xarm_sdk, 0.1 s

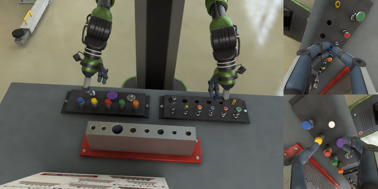R 436 -231 106, 0 0 -100, -91 41 0, 55, tips 0 -36 146, 12 35 147, -12 35 147. L 451 233 102, -6 -3 -100, 91 40 -6, 3, tips 0 11 145, 12 -9 147, -12 -10 147. Base. Camera 1093 -9 861, -64 -4 -77, -7 100 0
right.set_servo_cartesian([436.4, -231.0, 105.5, -179.9, 0.1, -114.1])
right.set_gripper_position(368)
right.move_thumb(0.0, -36.4, 145.6)
right.move_index(11.5, 35.3, 146.8)
right.move_middle(-11.5, 35.3, 146.8)
left.set_servo_cartesian([451.4, 232.9, 101.9, -176.5, 0.1, 113.6])
left.set_gripper_position(21)
left.move_thumb(0.0, 10.8, 145.1)
left.move_index(11.5, -9.0, 146.6)
left.move_middle(-11.5, -10.0, 146.5)
base.move(0.0, 0.0, 0.0)

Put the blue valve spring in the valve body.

right.set_servo_cartesian([437.0, -231.1, 105.3, -179.8, 0.1, -114.1])
right.set_gripper_position(371)
right.move_thumb(0.0, -36.6, 145.6)
right.move_index(11.5, 35.7, 146.8)
right.move_middle(-11.5, 35.7, 146.8)
left.set_servo_cartesian([491.5, 178.5, 128.5, -176.4, 0.0, 110.3])
left.set_gripper_position(0)
left.move_thumb(0.0, 8.2, 144.0)
left.move_index(11.5, -6.3, 145.4)
left.move_middle(-11.5, -8.2, 145.8)
base.move(0.1, -0.1, 0.0)
